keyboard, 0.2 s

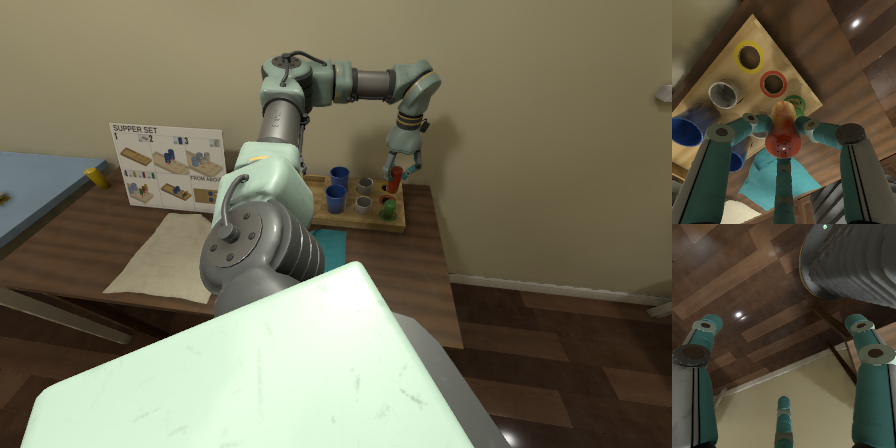R 427 325 -128, 0 100 0, -42 0 91, 142, tips 0 -82 147, 71 41 147, -71 41 147. L 179 421 550, 0 100 -1, 95 0 -31, 31, tips 0 23 146, 21 -12 146, -21 -12 146. Base. Head 65 50. Camera 603, 0 77 64, 100 0 0

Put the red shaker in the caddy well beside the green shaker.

L> d3 f36 w16 e2 x14
